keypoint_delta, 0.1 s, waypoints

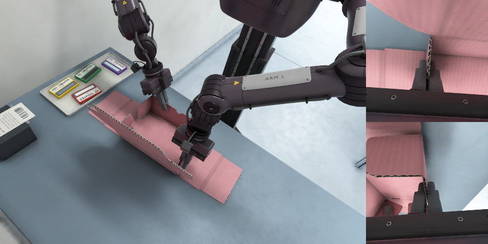R 27 671 569, 37 86 -37, 54 12 83, 3. L 94 689 359, -16 95 -25, -84 0 55, 2. Base. Camera 732, 11 79 60, 99 -13 0

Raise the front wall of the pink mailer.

R488500480519505529515498522 L514511520484486468476487473 B500500500
